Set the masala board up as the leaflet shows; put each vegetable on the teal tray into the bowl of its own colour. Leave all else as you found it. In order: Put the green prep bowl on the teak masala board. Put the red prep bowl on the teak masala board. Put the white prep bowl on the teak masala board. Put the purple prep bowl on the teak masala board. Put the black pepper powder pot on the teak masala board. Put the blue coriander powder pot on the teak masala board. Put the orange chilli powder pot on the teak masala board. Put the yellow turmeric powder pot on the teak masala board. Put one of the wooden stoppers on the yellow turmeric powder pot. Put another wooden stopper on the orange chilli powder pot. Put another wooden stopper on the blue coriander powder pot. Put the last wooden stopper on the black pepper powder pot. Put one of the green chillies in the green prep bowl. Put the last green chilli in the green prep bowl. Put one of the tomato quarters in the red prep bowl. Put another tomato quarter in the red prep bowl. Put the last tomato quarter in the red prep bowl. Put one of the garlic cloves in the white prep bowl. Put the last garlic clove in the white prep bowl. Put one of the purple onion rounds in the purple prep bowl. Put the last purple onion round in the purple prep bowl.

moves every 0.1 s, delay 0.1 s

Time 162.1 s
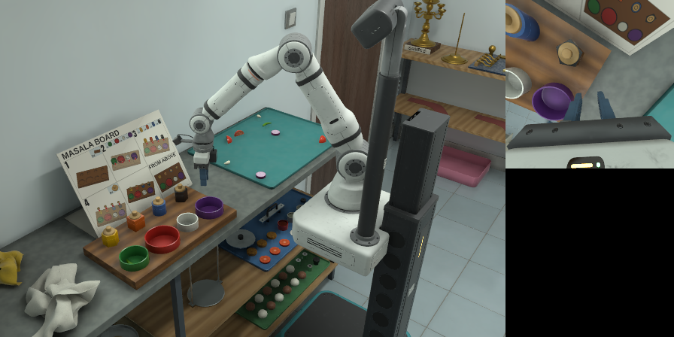C531 R461739625499600500506500600029e531620614

R527501563500488499500
R527501564501488500500
R527501564501488500500
R526501564501488500500
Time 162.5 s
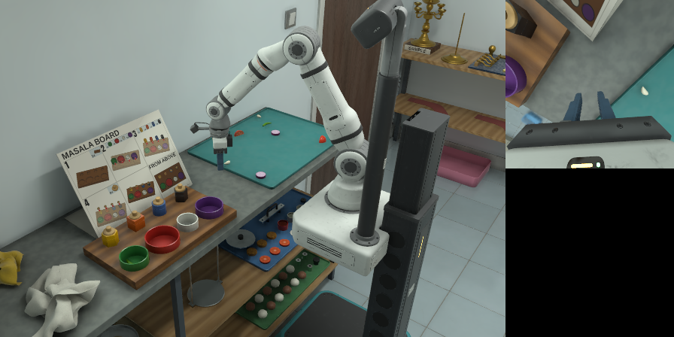C531 R474739652500600499488501599029e537618625

R525502565501489500500
R524502565501489499500
R524501566501489499500
R522501566501488500500
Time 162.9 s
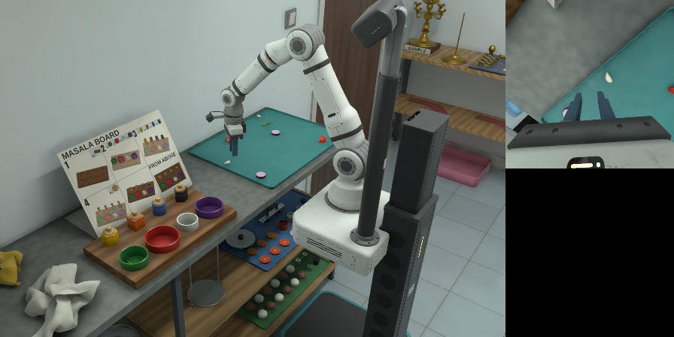C531 R485740678500600499472501596029e541619636

R522501567501489500500
R522501567501489500500
R522502567501490500500
R521502567501490500500
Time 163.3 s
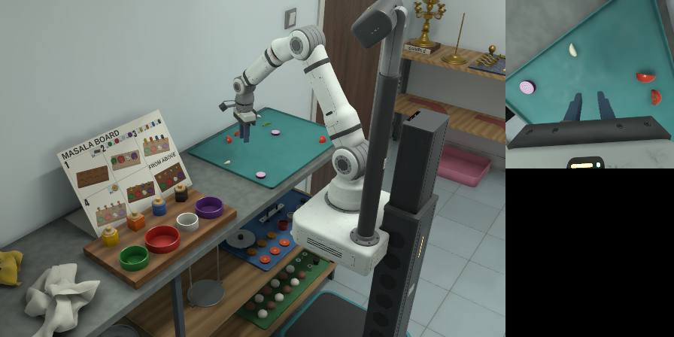C531 R494740706499600499456500590029e543624650

R521501567501490499500
R521501567501491499500
R522502566500492500500
R522503566500492500500
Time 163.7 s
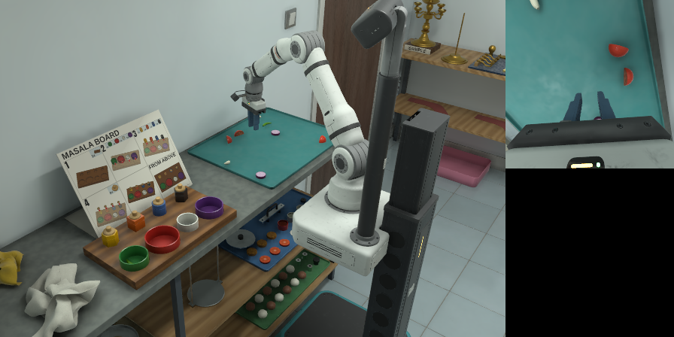C531 R504741734500600500444500583029e546632665

R522504566501492500500
R521507565501493500500
R520510562501494500500
R516515550501496500500
